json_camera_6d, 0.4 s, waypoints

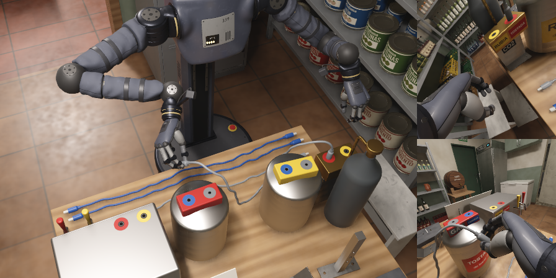R -79 71 1351, 47 87 18, -62 47 -63, 12, tips 13 32 124, 24 59 125, 6 59 125, -10 42 56, -22 42 51. L 495 -87 1585, 1 60 80, -39 -74 55, 28, tips 15 -25 124, 24 -68 125, 6 -68 126, -10 -40 66, -22 -39 59. Base. Camera 2165, 1 -60 -80
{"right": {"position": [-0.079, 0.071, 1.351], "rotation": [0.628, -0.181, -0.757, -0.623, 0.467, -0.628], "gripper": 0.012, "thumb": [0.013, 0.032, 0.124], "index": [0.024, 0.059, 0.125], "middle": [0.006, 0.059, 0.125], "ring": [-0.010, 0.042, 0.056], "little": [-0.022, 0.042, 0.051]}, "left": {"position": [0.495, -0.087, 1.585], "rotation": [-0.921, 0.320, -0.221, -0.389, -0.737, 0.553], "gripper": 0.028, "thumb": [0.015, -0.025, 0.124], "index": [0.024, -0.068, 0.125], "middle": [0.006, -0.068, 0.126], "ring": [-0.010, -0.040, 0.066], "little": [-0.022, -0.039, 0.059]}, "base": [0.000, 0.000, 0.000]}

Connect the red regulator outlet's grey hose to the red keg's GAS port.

{"right": {"position": [-0.056, 0.058, 1.278], "rotation": [0.254, -0.339, -0.906, -0.860, 0.350, -0.372], "gripper": 0.001, "thumb": [0.018, 0.061, 0.112], "index": [0.021, 0.045, 0.119], "middle": [0.005, 0.046, 0.118], "ring": [-0.011, 0.041, 0.057], "little": [-0.021, 0.041, 0.052]}, "left": {"position": [0.495, -0.087, 1.585], "rotation": [-0.921, 0.320, -0.222, -0.389, -0.737, 0.552], "gripper": 0.028, "thumb": [0.015, -0.026, 0.124], "index": [0.024, -0.069, 0.126], "middle": [0.006, -0.068, 0.126], "ring": [-0.010, -0.040, 0.067], "little": [-0.021, -0.040, 0.059]}, "base": [0.000, 0.000, 0.000]}
